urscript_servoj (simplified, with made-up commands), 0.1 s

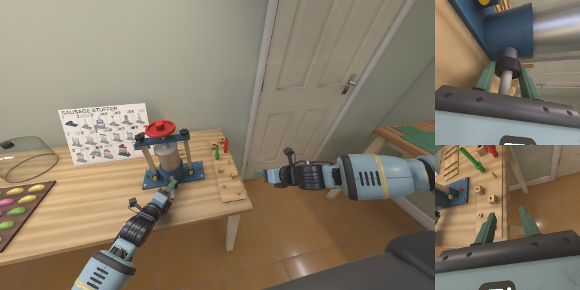R joints 115 66 -123 118 24 -30 91, 525 -283 873, 67 28 -69, 14 -96 -26, 44. L joints 33 19 -32 96 7 -17 81, 583 101 816, 87 -45 -22, 0 -45 89, 44. Torso joints 442. Base. Head -12 40. Camera 177 -18 1364, 75 -16 -64, -21 -98 0
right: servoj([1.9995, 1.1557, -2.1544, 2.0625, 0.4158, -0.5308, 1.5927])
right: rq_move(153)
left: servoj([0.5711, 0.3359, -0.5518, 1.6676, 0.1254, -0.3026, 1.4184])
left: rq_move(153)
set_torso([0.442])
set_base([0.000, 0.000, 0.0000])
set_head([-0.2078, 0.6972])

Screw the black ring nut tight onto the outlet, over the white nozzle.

right: servoj([1.9979, 1.1548, -2.1542, 2.0612, 0.4150, -0.5302, 1.5935])
left: servoj([0.5994, 0.3415, -0.5900, 1.7117, 0.0079, -0.4694, 1.3694])
left: rq_move(169)
set_base([0.000, 0.000, 0.0001])
set_head([-0.2096, 0.6961])
